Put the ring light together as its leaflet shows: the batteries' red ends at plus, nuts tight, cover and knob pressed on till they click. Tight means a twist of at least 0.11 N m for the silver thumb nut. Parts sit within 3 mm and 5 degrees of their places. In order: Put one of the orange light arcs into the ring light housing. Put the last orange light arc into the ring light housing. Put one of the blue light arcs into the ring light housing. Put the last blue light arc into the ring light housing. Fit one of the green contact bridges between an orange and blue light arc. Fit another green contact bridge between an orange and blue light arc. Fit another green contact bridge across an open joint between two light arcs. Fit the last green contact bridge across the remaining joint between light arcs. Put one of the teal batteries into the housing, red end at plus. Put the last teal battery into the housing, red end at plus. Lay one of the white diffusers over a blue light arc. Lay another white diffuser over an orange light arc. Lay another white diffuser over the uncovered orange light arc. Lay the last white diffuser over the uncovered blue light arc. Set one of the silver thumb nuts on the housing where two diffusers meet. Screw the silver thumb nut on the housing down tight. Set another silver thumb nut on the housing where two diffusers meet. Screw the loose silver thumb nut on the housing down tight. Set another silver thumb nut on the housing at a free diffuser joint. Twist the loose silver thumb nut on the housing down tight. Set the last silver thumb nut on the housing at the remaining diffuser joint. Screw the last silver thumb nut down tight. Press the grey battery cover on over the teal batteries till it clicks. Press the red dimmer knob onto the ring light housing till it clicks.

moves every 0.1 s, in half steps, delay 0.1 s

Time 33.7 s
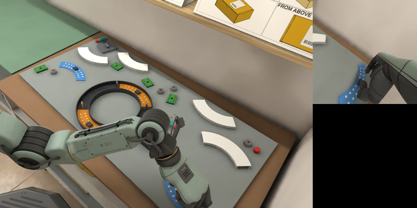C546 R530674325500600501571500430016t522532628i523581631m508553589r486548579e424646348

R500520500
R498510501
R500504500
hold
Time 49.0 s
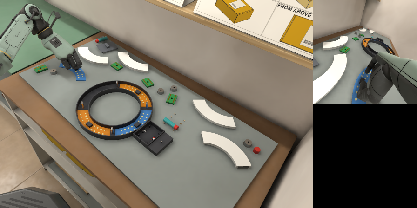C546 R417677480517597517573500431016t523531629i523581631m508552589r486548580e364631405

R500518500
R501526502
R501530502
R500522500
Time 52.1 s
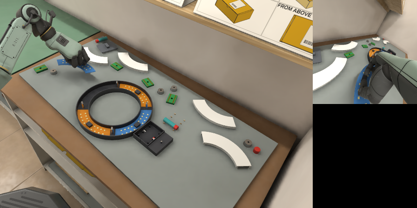C546 R426668468505598517596500473007t523536629i524572631m508553577r486551568e365640386

R535500452494448500500
R536500454493448498500
R538500454493446498500
R536500454493446498500
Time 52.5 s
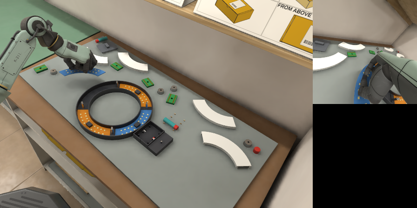C546 R434668458498599512599500514007t523536629i524572631m508554576r486552568e366644374

R536500454495448498500
R536500454494448496500
R534500455494448496500
R533500458494450496500
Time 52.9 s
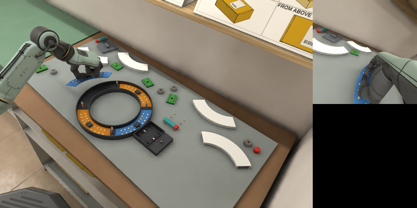C546 R441668449497600507588500548007t523536629i524572631m508554576r486552568e366645368

R527506464494460496500
R520512473497470497500
R513518482499482498500
R505522492500492500500
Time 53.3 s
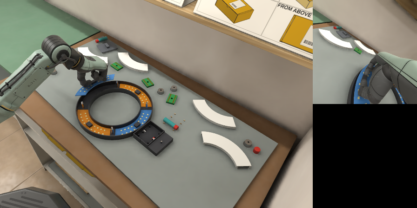C546 R447670441498600503570499571007t523536629i524572631m508554576r486552568e368645364

R501518497
R500510500
R500504500499500498500
hold
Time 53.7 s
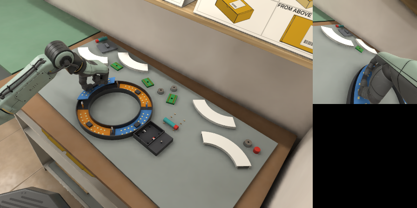C546 R447673441498600503569499572007t523536629i524572631m508554576r486552568e368645364

hold
hold
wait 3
R500508500
R500518500501502502500
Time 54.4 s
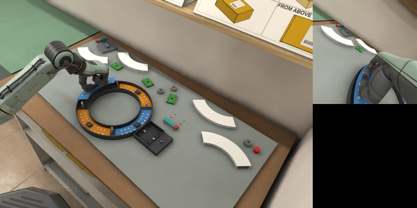C546 R447674441498600503569499572007t523536629i524572631m508554576r486552568e367645363

R500518500
R500512500
R498508501
R497510503
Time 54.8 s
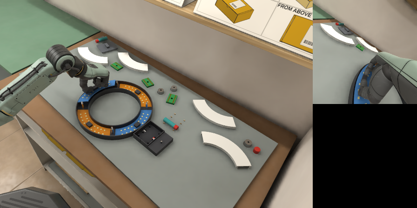C546 R447677441497600503570500572007t523536629i524572631m508554576r486552568e367645363

R497510503
R500510500
R501510497507500508500
R503512497514500514500
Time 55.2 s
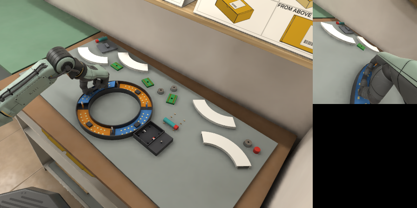C546 R447679441495600505570500572007t523536629i524572631m508554576r486552568e366645362

R505512496516500515500
R503510497515500516500
R501506497511500513500
R501504497507502508500
